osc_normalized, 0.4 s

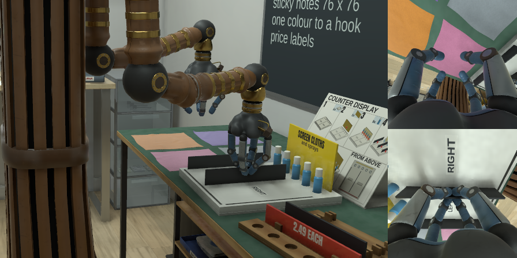R 475 -59 69, -1 2 -100, -71 70 3, 7, tips 0 -15 177, 13 -1 178, -1 12 178, -12 1 178. L 470 331 178, 0 0 -100, 97 -26 0, 60, tips 0 40 179, 40 0 179, 0 -40 179, -40 0 179. Base. Camera -239 -1459 548, 35 91 -23, 94 -35 4

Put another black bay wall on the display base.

[0.003, -0.003, -0.048, 0.000, 0.000, 0.000, 1.00, 0.000, 0.000, 0.000, 0.000, 0.000, 0.000, 0.000, 0.000, 0.000, 0.000, 0.000, 0.000, 0.000, 0.000, 0.000, 0.000, 0.000, 0.000, 0.38, 0.000, 0.000, 0.000, 0.000, 0.000, 0.000, 0.000, 0.000, 0.000, 0.000, 0.000, 0.000, 0.000, 0.000, 0.000]
